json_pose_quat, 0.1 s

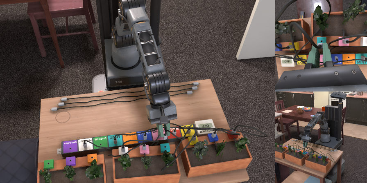R 648 90 929, 53 8 -84, 14 -99 -1, 12. Base. Camera 1196 -68 1886, -61 7 -79, 11 99 0
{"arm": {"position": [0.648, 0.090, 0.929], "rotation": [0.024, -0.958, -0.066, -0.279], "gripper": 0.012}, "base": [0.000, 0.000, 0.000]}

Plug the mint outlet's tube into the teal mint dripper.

{"arm": {"position": [0.653, 0.092, 0.921], "rotation": [0.025, -0.958, -0.065, -0.280], "gripper": 0.000}}
